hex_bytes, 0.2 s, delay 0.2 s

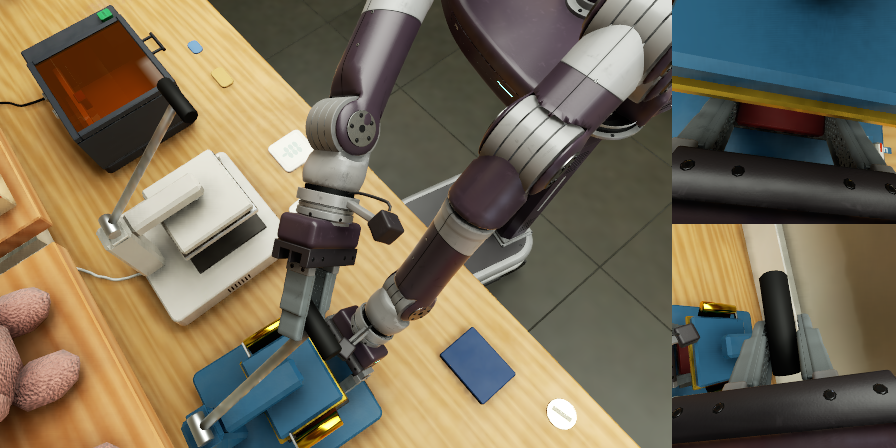R -68 502 106, -23 47 -85, -50 -81 -31, 28. L -74 796 90, -65 65 -40, -53 -1 85, 84. Camera 1749, -5 91 41, 100 6 0

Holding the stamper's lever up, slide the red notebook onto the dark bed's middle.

801800801800800800D027FD7FC804800800800000
